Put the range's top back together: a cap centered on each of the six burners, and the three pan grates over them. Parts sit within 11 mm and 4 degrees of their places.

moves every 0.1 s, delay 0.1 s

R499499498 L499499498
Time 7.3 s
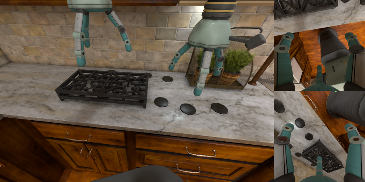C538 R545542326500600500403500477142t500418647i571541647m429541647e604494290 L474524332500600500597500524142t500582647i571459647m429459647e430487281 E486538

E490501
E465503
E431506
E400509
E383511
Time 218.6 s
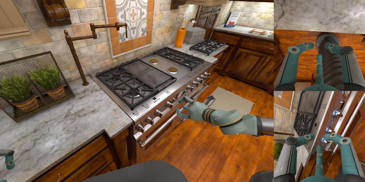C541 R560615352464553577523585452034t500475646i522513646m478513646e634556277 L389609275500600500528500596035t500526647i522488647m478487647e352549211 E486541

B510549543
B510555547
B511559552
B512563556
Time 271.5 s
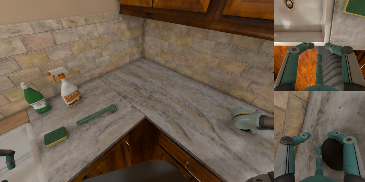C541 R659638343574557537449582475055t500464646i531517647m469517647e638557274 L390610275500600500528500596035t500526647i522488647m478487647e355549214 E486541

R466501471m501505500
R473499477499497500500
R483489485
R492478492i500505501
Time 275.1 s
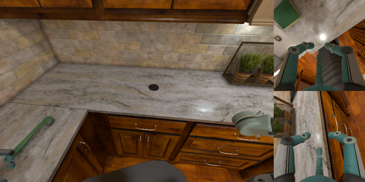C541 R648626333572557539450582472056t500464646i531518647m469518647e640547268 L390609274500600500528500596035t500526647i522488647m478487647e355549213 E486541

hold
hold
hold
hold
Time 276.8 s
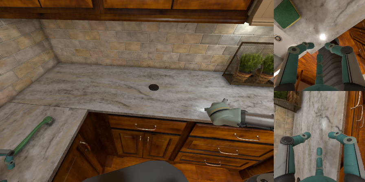C541 R614626360554557562463582456056t500464646i531518647m469518647e633568284 L390609274500600500528500596035t500526647i522488647m478487647e355549214 E486541

R441499544500482500500
R441499544500482500500
R440499544501482500500e473522532
R441499544501481500500
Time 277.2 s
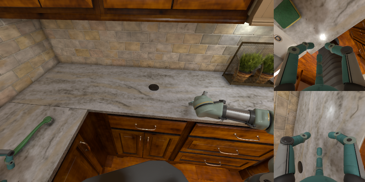C541 R594626375540558571473582449056t500464646i531518647m469518647e625578294 L390609274500600500528500596035t500526647i522488647m478487647e355549213 E486541

R441499544501481501500
R441499544500481501500
R441499544500481501500
R441498544500482500500
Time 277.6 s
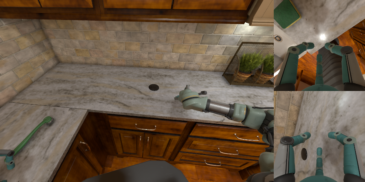C541 R574627390524558578484582445056t500464646i531518647m469518647e615583304 L390609274500600500528500596035t500526647i522488647m478487647e355549213 E486541

R441498544501482500500
R441498544501482500500
R441499544501481500500
R443498543500482500500
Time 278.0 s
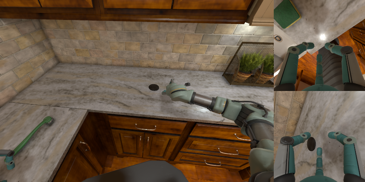C541 R554627406507557582495582443056t500464646i531518647m469518647e603585314 L390610274500600500528500596035t500526647i522488647m478487647e355549213 E486541

R451499537500484500500
R462498529500488501500
R477499517501492501500
hold
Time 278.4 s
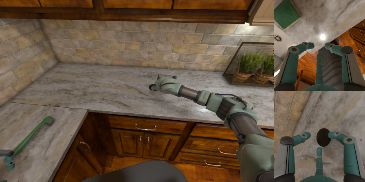C541 R538627418493558582505582443056t500464646i531518647m469518647e592584321 L390610274500600500528500596035t500526647i522488647m478487647e355549213 E486541

hold
R501498499
R501498499500500500500
hold
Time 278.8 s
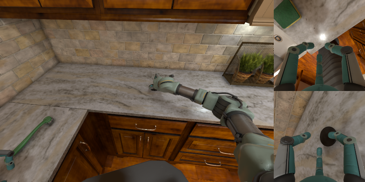C541 R536627419491557582506582443056t500464646i531518647m469518647e591584322 L390609274500600500528500596035t500526647i522488647m478487647e355549213 E486541

hold
R499502511
R497505524
R496508537
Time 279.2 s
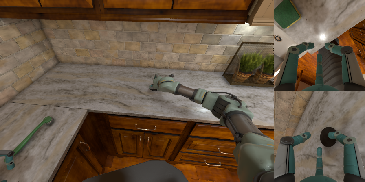C541 R535627422491557582506582443056t500464646i531518647m469518647e589584323 L390609274500600500528500596035t500526647i522488647m478487647e355549213 E486541

R495510542
R495513541
R496515536
R498518524
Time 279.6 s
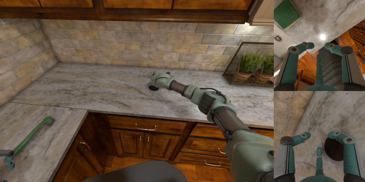C541 R534632436491557581506582443056t500464646i531518647m469518647e575583328 L390610274500600500528500596035t500526647i522488647m478487647e355549213 E486541

R500519509
R502515489
R504508472
R506502459
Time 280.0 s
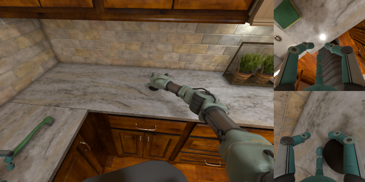C541 R534637436491557582507582443055t500464646i532517647m469517646e573586328 L390610274500600500528500596035t500526647i522488647m478487647e356549212 E486541

R508500452
R508500449
R508500448
R507500447499501500500i499502500m500502500
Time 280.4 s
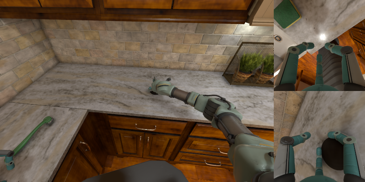C541 R535638421491557582507582444055t500464646i532517647m469517646e587590321 L390609274500600500528500596035t500526647i522488647m478487647e355549213 E486541

R507500447
R507500447i499503500
R507500447
R507500448m501503500
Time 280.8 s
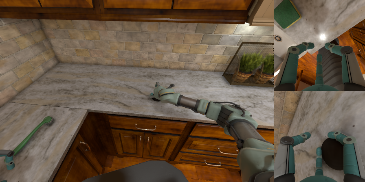C541 R537638404492557582506582443056t500464646i531517647m468517646e598592314 L390610274500600500528500596035t500526647i522488647m478487647e355549213 E486541

R507500448
R507501448500501500500
R507501447i499503499
R507501448
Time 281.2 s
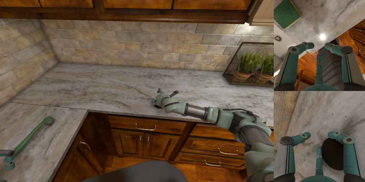C541 R539637388492557582506582443056t500464646i531517646m469517646e606594307 L390610274500600500528500596035t500526647i522488647m478487647e355549213 E486541

R507501450
R506501459i500503500
R505501469i500503501m501503501
R503501479
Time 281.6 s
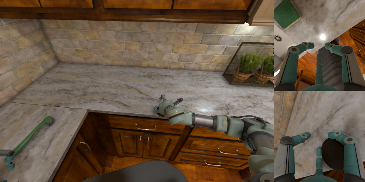C541 R541637374492557582506582444056t500464646i531518646m469517646e611595301 L390610274500600500528500596035t500526647i522488647m478487647e355549213 E486541

R502499486
R501491490501500500500
R502484489503500501500m501504500
R503483476505500501500
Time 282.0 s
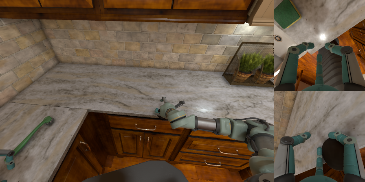C541 R541636370492556582506583444057t500464646i531520647m470520647e612594300 L390610274500600500528500596035t500526647i522488647m478487647e355549213 E486541

R505488459505500501500i500499500m499499499
R506494445504500500500i500498500m499497499
R506499441504500500500
R505510452e507511480
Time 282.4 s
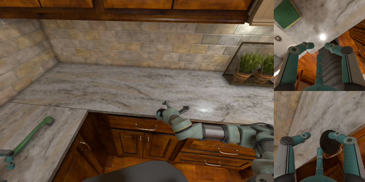C541 R543633356492552585505586449056t500464646i531519647m469518646e616596293 L390609274500600500528500596035t500526647i522488647m478487647e355549213 E486541

R504521467i500499500e503512484
R502528484501501500500e499512490
R501529494e496511494
R500520499501500500500
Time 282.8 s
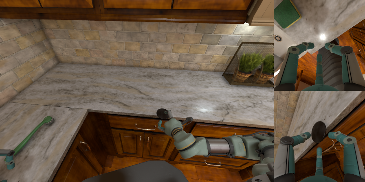C541 R543640348492550586505587450056t500464646i531518647m469518646e617600289 L390609275500600500528500596035t500526647i522488647m478487647e355549214 E486541

R501511500
hold
hold
hold
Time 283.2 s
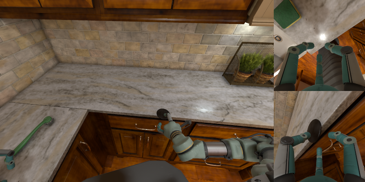C541 R543643348492550586505587451056t500464646i531518647m469518646e616601288 L390609274500600500528500596035t500526647i522488647m478487647e355549214 E486541

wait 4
R501499500
hold
hold
hold
R500499505t500504500i496498500m503498500
R499498510t500505500i495497500m504498500
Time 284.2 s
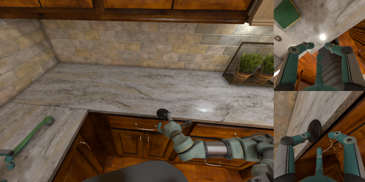C541 R543644348492550586505587451055t500465646i531518647m469518646e616600289 L390609274500600500528500596035t500526647i522488647m478487647e355549214 E486541

R499498514
R499499514t500505500i495497500m504498500
R500499510t500505500i495497500m504498500
hold
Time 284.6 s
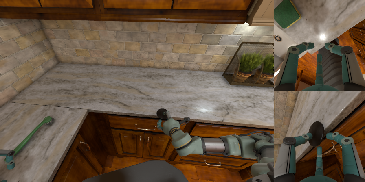C541 R543643353492550586505587451042t500471646i525514647m474515646e615600291 L390610274500600500528500596035t500526647i522488647m478487647e355549213 E486541

R501499501t500505500i495497500m503498500
Rt500504500i495497500m503498500
Rt500504500i495497500m503498500
Rt500504500i495497500m503498500
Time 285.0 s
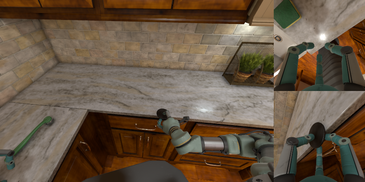C541 R543643354492550586505587451031t500477646i519511647m478513646e615600291 L390609274500600500528500596035t500526647i522488647m478487647e355549214 E486541

Rt500504500i495497500m503498500
Rt500504500i495497500m503498500
Rt500504500i495497499m504498500
Rt500504500i495497499
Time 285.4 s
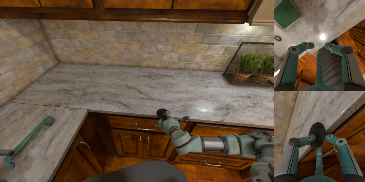C541 R543643354492550586505587451021t500482646i514508647m481511646e615600291 L390609274500600500528500596035t500526647i522488647m478487647e355549214 E486541

Rt500504500i495497500m504498500
Rt500500501m504498500
Rt500499500i495497500m504498500
Ri495496499m504498500
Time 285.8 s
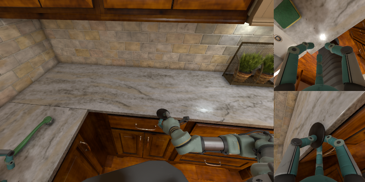C541 R543643354492550586505587451015t500482647i510507648m485509646e615600291 L390609274500600500528500596035t500526647i522488647m478487647e355549214 E486541

Ri494495499m504498500
Ri495495499m504498500
Rm504497500
Rm504497500
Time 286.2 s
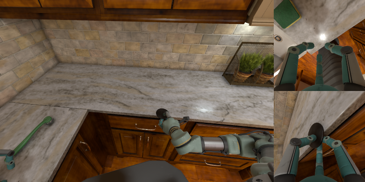C541 R543644353492550586505587450010t500481647i506505648m490506647e615600291 L390609274500600500528500596035t500526647i522488647m478487647e355549214 E486541

Rm504497500
Rm505497500
R500493500m505497500
R500483499t500506498i492494495m507496496
R501472499t500507497i490493494m507495494
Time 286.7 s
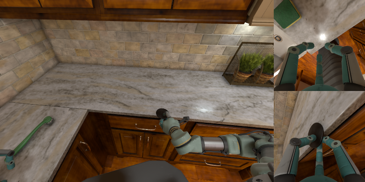C541 R543643353492550586505587450007t500481647i506505648m492505648e615600291 L390609274500600500528500596035t500526647i522488647m478487647e355549214 E486541

R501466498t500507497i490493494m508495494
R501464501
R500462507t500507497i490494494m509496495
R498458516499499500500i489493493m510495494
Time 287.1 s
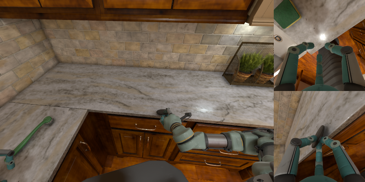C541 R543633354492550586505587450004t500484646i504503647m492503647e617596293 L390609274500600500528500596035t500526647i522488647m478487647e355549213 E486541

R495452524498496500500t500508496i488493492m512495493
R494453525498495500500t500509496i487492491m513494492
R494458521498495500500t500510496i486491491
R496470513499496500500t500511495i485491490m515493491
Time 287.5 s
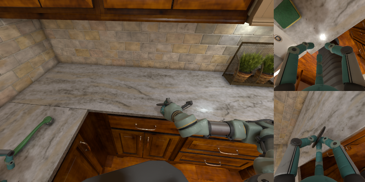C541 R541618361489552585507586449003t500484646i504503647m493503646e617588299 L390609274500600500528500596035t500526647i522488647m478487647e355549213 E486541

R498482506t500511495i484490489m516492490
Rt500512494i483490488
Ri482489487m518491489
Rt500513493i481488486m519491487
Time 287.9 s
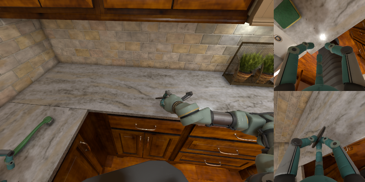C541 R540613364487553584509585448002t500485646i504503647m493503646e617586300 L390609274500600500528500596035t500526647i522488647m478487647e355549213 E486541

Rt500514493i480488485m519490487
Rt500515492i479487484m520490485
Ri478487483m521489485 B500497500
Rt500516491i477486482m522489484 B499493499
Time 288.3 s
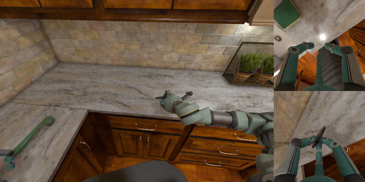C541 R540613364487552584509585448002t500485646i503503647m493503646e617586300 L390609274500600500528500596035t500526647i522488647m478487647e355549213 E486541

Rt500517491i477486481m523488483 B498487498
R504499499500500501500i476485480m524488482 B497481497
Rt500518490i475485479m525487481 B496475497
R504499499t500519489i474484478m526487480 B495470496
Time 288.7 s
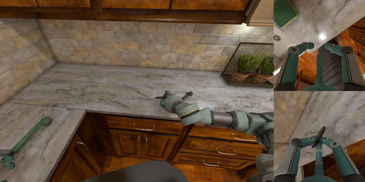C541 R541613364487553584509585448001t500486646i503503647m493503646e620585300 L391610274500600500528500596035t500526647i522488647m478487647e358549214 E486541

Rm526486479 B494466496
B494461495
B493456495
B492451494
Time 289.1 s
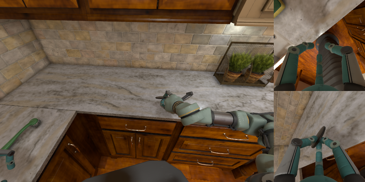C541 R541613364487553584508585448001t500486646i503503647m493503646e620585300 L390610274500600500528500596035t500526647i522488647m478487647e358549214 E486541

B491447493
B491443492
B490439492
B489436492
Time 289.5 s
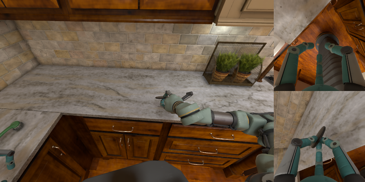C541 R541613364487553584508585448001t500486646i503503647m493503646e621585300 L391610274500600500528500596035t500526647i522488647m478487647e359549214 E486541

B489433492
B489431491
B488429491
B488427490
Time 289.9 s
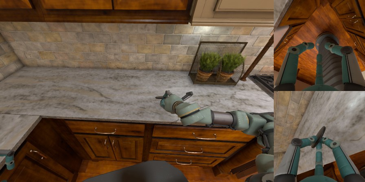C541 R541613363487553584508585448001t500486646i503503647m493503646e621585300 L390610274500600500528500596035t500526647i522488647m478487647e359549214 E486541

B488425490
B488424490
B487423490
B487423490
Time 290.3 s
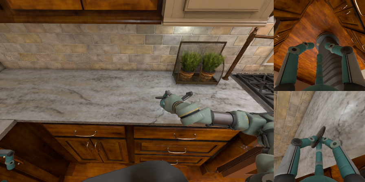C541 R540613363487553584508585448001t500486646i503503647m493503646e622585300 L390610274500600500528500596035t500526647i522488647m478487647e359549214 E486541

B487423490
B487424491
B488425491
B488427491
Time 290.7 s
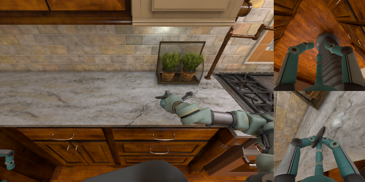C541 R540613363486553584508585448001t500486646i503503647m493503646e621585300 L390609274500600500528500596035t500526647i522488647m478487647e359549214 E486541

B488429490
B488431491
B489433491
B490436492
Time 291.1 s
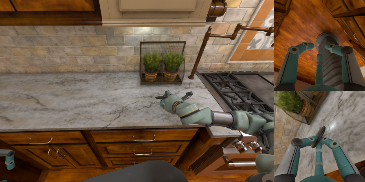C541 R540613363486553584508585448001t500486646i503503647m493503646e620585300 L390609274500600500528500596035t500526647i522488647m478487647e358549214 E486541

B490439492
B491443493
B491447493
B492452494
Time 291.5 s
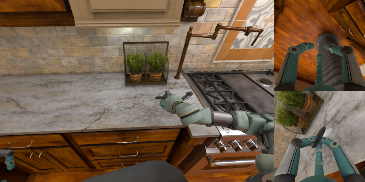C541 R540613364486553584508585448001t500486646i503503647m493503646e619585300 L390609274500600500528500596035t500526647i522488647m478487647e357549214 E486541

B493456495
B494461495
B495466495
B495471496
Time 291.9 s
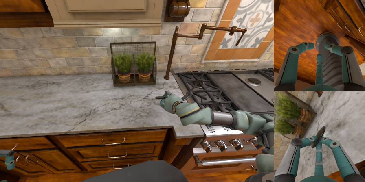C541 R540613364486553584508585448001t500486646i503503647m493503646e618585300 L390609274500600500528500596035t500526647i522488647m478487647e356549214 E486541

B496476497
B497481498
B498487498
B499493499
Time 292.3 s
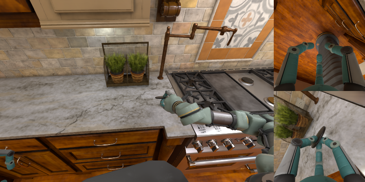C541 R540613364486553584508585448001t500486646i503503647m493503646e617586300 L390609274500600500528500596035t500526647i522488647m478487647e355549213 E486541

B499497500
B499496500
B499491499
B498485498
